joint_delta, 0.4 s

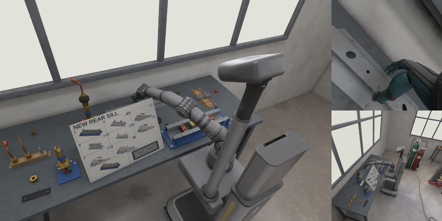R joints -35 58 -22 53 2 37 28, 659 237 33, 1 0 -100, 100 -1 1, 60, tips 13 3 105, 20 75 106, 6 75 105. Torso joints 455. Base. Camera -344 614 960, 63 -39 -67, -47 -88 7

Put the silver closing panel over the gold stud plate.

R501510500502500488503501t500500500i500500500m500500500 B500500500
